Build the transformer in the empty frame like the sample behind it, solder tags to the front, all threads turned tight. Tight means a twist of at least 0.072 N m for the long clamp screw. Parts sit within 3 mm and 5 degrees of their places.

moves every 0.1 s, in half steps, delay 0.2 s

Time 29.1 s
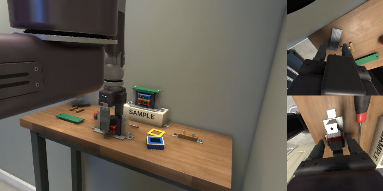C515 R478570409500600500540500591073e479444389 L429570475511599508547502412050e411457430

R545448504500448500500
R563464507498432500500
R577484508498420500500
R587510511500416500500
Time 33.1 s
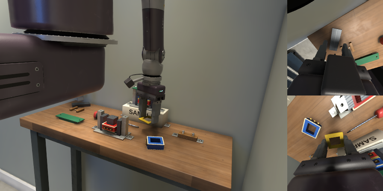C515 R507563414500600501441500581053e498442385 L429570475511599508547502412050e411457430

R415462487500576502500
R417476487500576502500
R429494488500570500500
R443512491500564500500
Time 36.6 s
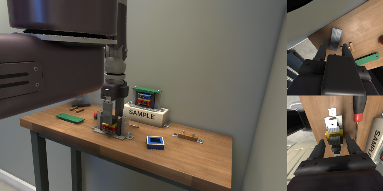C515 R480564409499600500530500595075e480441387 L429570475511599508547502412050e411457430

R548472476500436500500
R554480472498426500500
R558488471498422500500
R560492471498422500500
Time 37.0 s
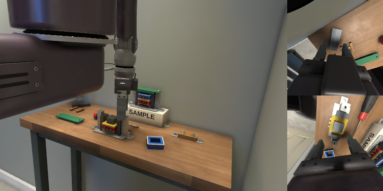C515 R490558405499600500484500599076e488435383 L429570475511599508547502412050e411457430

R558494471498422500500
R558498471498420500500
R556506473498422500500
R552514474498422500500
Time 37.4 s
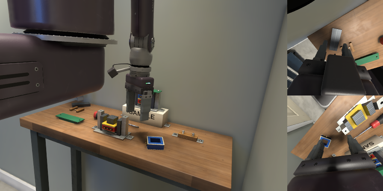C515 R503557399499600498432501573076e497434379 L429570475511599508547502412050e411457430

R544524476498424502500
R537534481498430502500
R527536486500440500500
R519532490500452500500
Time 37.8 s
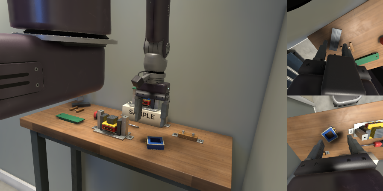C515 R513563395499600497403500526076e506438379 L429570475511599508547502412050e411457430

R511526493500466500500
R504520496500478500500
R500510498500490500500
hold
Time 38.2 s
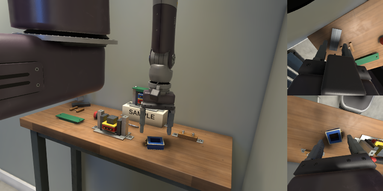C515 R516569393500600497400500498076e509444380 L429570475511599508547502412050e411457430

R500498498
hold
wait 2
R500520498
R500540498
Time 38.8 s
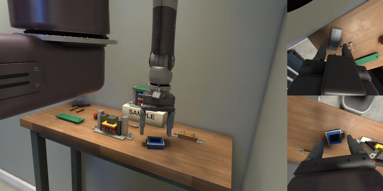C515 R516569393500600497400500497076e509444380 L429570475511599508547502412050e411457430

R500544498
R500534498500500500476
R498518496
hold
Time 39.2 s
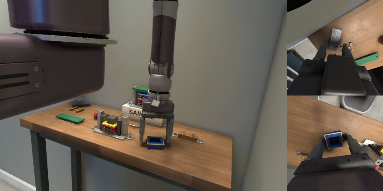C515 R516577393500600496400500498074e510452383 L429570475511599508547502412050e411457430

hold
hold
hold
R500496496
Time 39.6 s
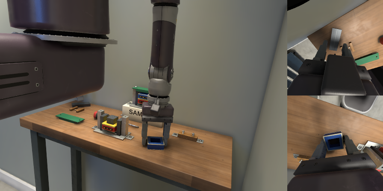C515 R516578394500600496400500497059e510453383 L429570475511599508547502412050e411457430

R500488496
R498472498502494500500
R496458500502488500500
R490440503500478500500
R483430507500470500500
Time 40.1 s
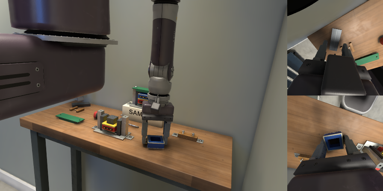C515 R516575393500600497400500494059e510448381 L429570475511599508547502412050e411457430

R467428515500460502500
R453432518500452502500
R438442525500446502500
R426454532502444502500
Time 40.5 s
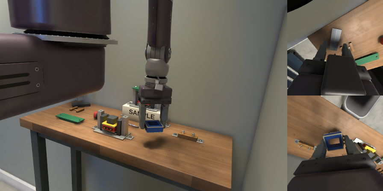C515 R511560396500600498405500470059e502434379 L429570475511599508547502412050e411457430

R417470537502444502500
R411486537502444502500
R417506535502448502500
R428522530502452502500
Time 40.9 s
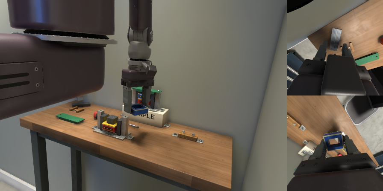C515 R494552403501600499425500434059e488429380 L429570475511599508547502412050e411457430

R446528522500460502500
R461530515500468502500
R477528508502478502500
R490524503502486502500
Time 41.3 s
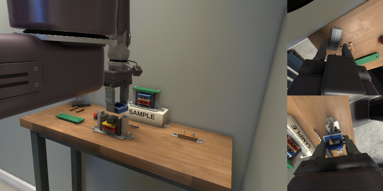C515 R480557409501600499451499413059e479435385 L429570475511599508547502412050e411457430

R496512498
hold
hold
R502498498
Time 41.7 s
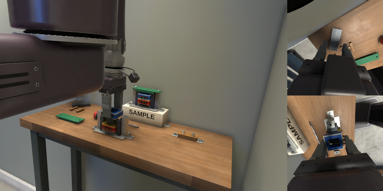C515 R478561410500600500459500409059e478438386 L429570475511599508547502412050e411457430

hold
hold
hold
R498504498500500498500
R498510498500500496500
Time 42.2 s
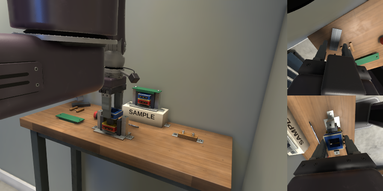C515 R478561410500600500458500409059e478438386 L429570475511599508547502412050e411457430

R500514498500500496500
R502518498500500496500
R502522498
R500520498500500498500
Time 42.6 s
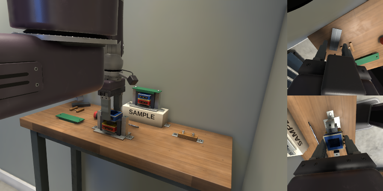C515 R478565410503600499458500409059e477441388 L429570475511599508547502412050e411457430

R500512498
hold
hold
R500500498500500500514
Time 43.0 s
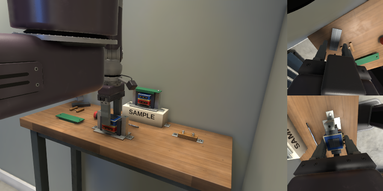C515 R478568410503600499458500409059e477444389 L429570475511599508547502412050e411457430

hold
hold
hold
hold
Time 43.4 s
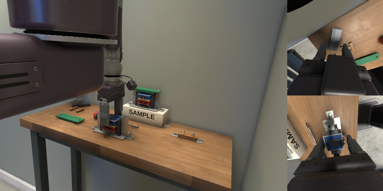C515 R478568410503600499458500409073e477444389 L429570475511599508547502412050e411457430

hold
R504486496 L504518500
R506472496 L508536503
R515462491 L508538503
R527456486 L504530502
R542450477500500502500 L502516500
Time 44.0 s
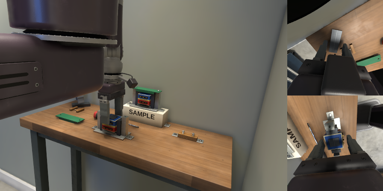C515 R479564410503600499459500409073e478440387 L430575476511599508547502412050e412463431

R556448467500500502460 L502504498502500500460
R571454460500500502460 L502498498502500500460
R583466455500500502460 L500496496500500500460
R589476455500500500487 L500496498500500500490
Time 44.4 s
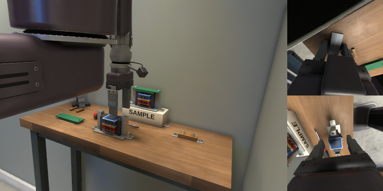C515 R489554405502600499459500409053e487430380 L431578476511599508547502412031e412466431

R590480453500500500500 L500496498500500500490
R588484453 L500496498500500500490
R585486455500500502500
R575488460
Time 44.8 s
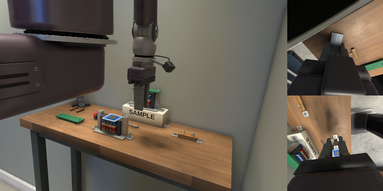C515 R508549395501600500459501409024e501425373 L431578476511599508547502412032e412466431

R562490467
R544492476
R529494482
R515496489
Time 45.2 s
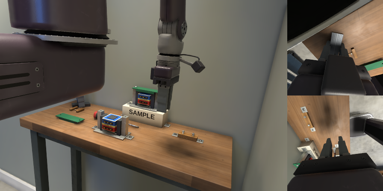C515 R523547388499600500459500409024e511424367 L431578476511599508547502412032e412466431

hold
hold
hold
hold
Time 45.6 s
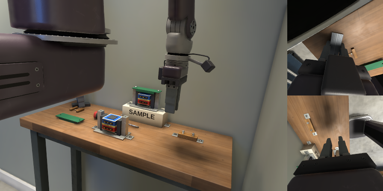C515 R526546386500600500459500409024e512423366 L431578476511599508547502412032e412466431

hold
R498500500 L500494498
hold
hold
